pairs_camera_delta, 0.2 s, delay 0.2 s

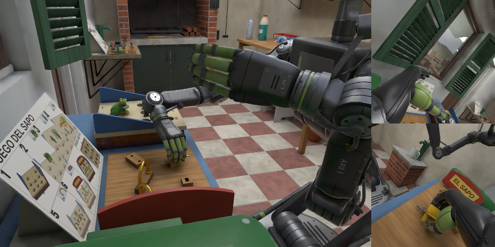R -28 117 921, 14 97 17, 51 8 -86, 35, tips 15 21 124, 21 71 125, 4 71 125, -12 72 122, -27 77 110. L 71 -113 463, -39 -34 86, 88 12 45, 96, tips 15 12 123, 21 -106 124, 4 -106 125, -13 -107 122, -28 -104 102. Base. Camera 518, 1 -91 -41

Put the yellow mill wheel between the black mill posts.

R: position x=+0 y=+0 z=+0 grip=-13 thumb thumb_x=+0 thumb_y=+7 thumb_z=+0 index index_x=+1 index_y=-8 index_z=+0 middle middle_x=+0 middle_y=-8 middle_z=+0 ring ring_x=+0 ring_y=-8 ring_z=+0 little little_x=+0 little_y=-5 little_z=+0 | L: position x=+0 y=+0 z=+0
